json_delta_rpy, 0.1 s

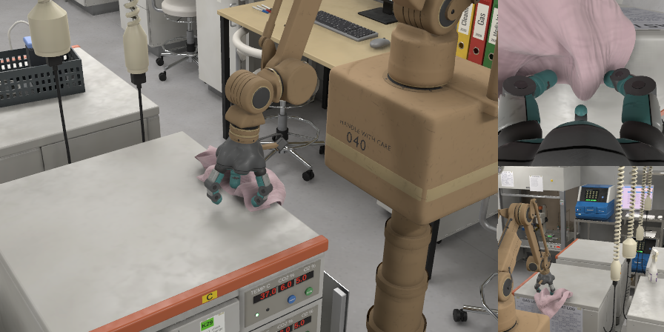R 579 39 1187, 14 -1 -99, 50 86 7, 72, tips 0 -48 119, 40 23 119, -40 23 119. Camera 1254 1091 1957, -48 -72 -49, -83 56 0

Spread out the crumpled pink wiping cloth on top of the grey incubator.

{"arm": {"position": {"x": -0.7, "y": 0.0, "z": -0.1}}}
